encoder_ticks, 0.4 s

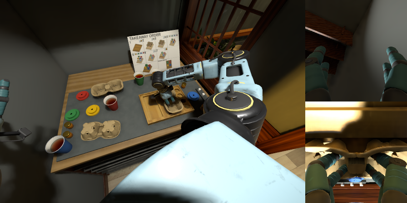R joints 64 76 -94 110 62 -86 65, 350 -433 899, -16 -37 -92, 91 -41 0, 38, tips 19 -27 131, 19 28 131, -19 24 131, -19 -23 130. L joints 8 30 -14 135 -5 -33 -27, 545 159 1262, 94 -27 22, 34 82 -46, 112, tips 19 66 131, 19 -66 131, -19 -66 131, -19 66 131. Torso joints 791. Base. Head -43 54. Camera 106 -51 1481, 43 -40 -81, -68 -73 0
2774,2918,983,3301,2752,1066,2785,38,19,-27,131,19,28,131,-19,24,131,-19,-23,130,2135,2384,1889,3589,1990,1668,1740,112,19,66,131,19,-66,131,-19,-66,131,-19,66,131,791,0,0,2048,1560,2662

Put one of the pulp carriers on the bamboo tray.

2772,2917,982,3299,2751,1069,2784,50,19,-34,131,19,34,131,-19,32,131,-19,-31,130,2136,2384,1889,3588,1990,1668,1740,112,19,66,131,19,-66,131,-19,-66,131,-19,66,131,791,0,0,2048,1560,2662
